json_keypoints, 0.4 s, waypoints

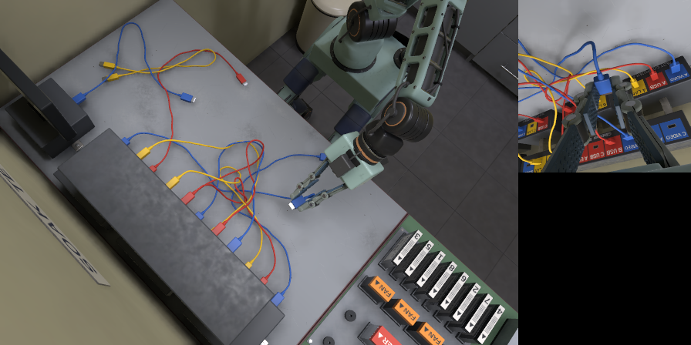R 555 210 967, 56 -14 -82, 24 97 0, 19. Base. Camera 851 229 1786, -31 -15 -94, -69 71 12
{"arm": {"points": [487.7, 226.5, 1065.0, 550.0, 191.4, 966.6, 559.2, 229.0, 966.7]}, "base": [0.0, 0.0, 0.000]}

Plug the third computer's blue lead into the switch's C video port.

{"arm": {"points": [605.3, 265.5, 1096.0, 675.1, 255.3, 998.4, 675.3, 275.3, 998.5]}}
